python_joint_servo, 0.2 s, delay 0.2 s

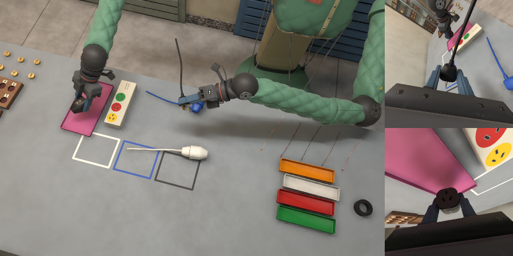R joints 71 87 -72 89 -113 62 44, 739 -871 71, 46 -31 -83, 59 81 3, 44. L joints 72 -3 -68 88 -121 45 -59, 721 -481 189, 22 -89 -40, -43 28 -86, 36. Torso joints 557. Camera 1228 -396 1112, -41 -4 -91, -17 98 3
right.servo_j([1.247, 1.520, -1.251, 1.560, -1.971, 1.089, 0.771])
right.gripper.move(0.044)
left.servo_j([1.257, -0.058, -1.193, 1.541, -2.110, 0.783, -1.023])
left.gripper.move(0.036)
torso.move(0.557)

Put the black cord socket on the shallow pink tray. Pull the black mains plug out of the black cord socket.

right.servo_j([1.273, 1.516, -1.365, 1.559, -2.016, 1.008, 0.814])
right.gripper.move(0.034)
left.servo_j([1.248, -0.068, -1.197, 1.529, -2.125, 0.765, -1.028])
left.gripper.move(0.027)
torso.move(0.558)
